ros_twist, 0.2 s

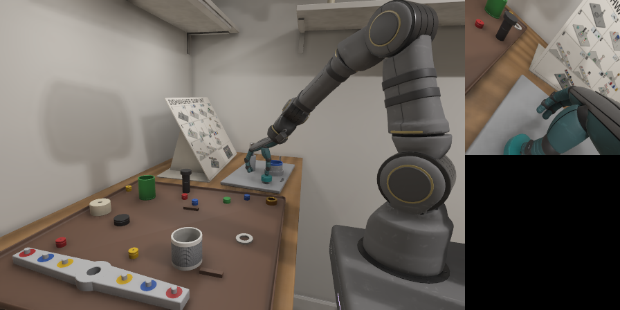R 388 -264 50, -2 0 -100, 96 -29 -2, 45, tips 12 11 106, 20 68 105, 6 68 105. Base. Camera 260 514 283, 26 -94 -23, -96 -27 3

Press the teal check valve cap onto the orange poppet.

twist: {linear: {x: -0.016, y: 0.007, z: 0.020}, angular: {x: 0.00, y: 0.00, z: 0.00}}
gripper: {position: 0.047}
thumb: {thumb_x: 0.001, thumb_y: -0.002, thumb_z: -0.004}
index: {index_x: 0.000, index_y: 0.000, index_z: 0.000}
middle: {middle_x: 0.000, middle_y: 0.000, middle_z: 0.000}
cmd_vel: {linear: {x: 0.000, y: 0.000}, angular: {z: 0.00}}
